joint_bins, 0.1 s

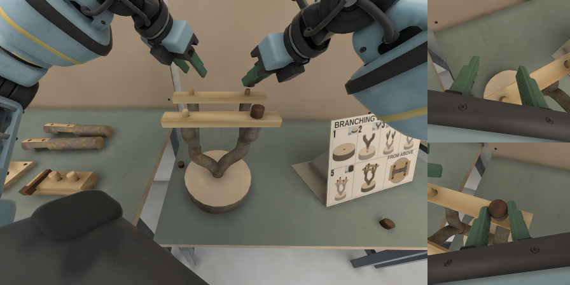R joints 124 1 -54 79 -110 79 14, 582 134 385, 38 63 -67, 86 -52 0, 26. L joints 146 61 -78 113 -97 85 45, 555 291 393, 67 -9 -74, -14 -99 0, 54. Torso joints 317. Base. Head 29 42. Camera 215 40 504, 65 36 -67, 48 -87 0

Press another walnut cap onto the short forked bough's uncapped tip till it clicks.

128 128 128 128 128 128 128 0 128 128 128 128 128 128 128 126 128 128 128 128 128 128
